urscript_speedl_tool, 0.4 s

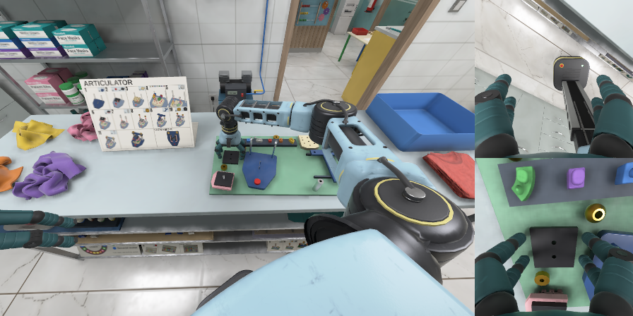R -27 542 482, 0 100 0, 100 0 -8, 75, tips 19 -45 131, 19 46 131, -19 45 131, -19 -45 131. L -344 299 52, 0 100 0, 84 0 55, 112, tips 19 66 131, 19 -66 131, -19 -66 131, -19 66 131. Base. Head -33 50. Camera 573, 0 76 64, 100 0 0

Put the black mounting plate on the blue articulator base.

speedl(in_tool([0.000, 0.001, 0.009, 0.00, 0.00, 0.00]), a=5) # right
rq_move(88) # right
set_thumb([0.000, 0.006, 0.000]) # right
set_index([0.000, -0.013, 0.000]) # right
set_middle([0.000, -0.013, 0.000]) # right
set_ring([0.000, 0.005, 0.000]) # right
speedl(in_tool([0.000, 0.000, 0.000, 0.00, 0.00, 0.00]), a=5) # left
rq_move(0) # left
set_thumb([0.000, 0.000, 0.000]) # left
set_index([0.000, 0.000, 0.000]) # left
set_middle([0.000, 0.000, 0.000]) # left
set_ring([0.000, 0.000, 0.000]) # left
set_base([0.000, 0.000, 0.000])
set_head([0.00, 0.00])
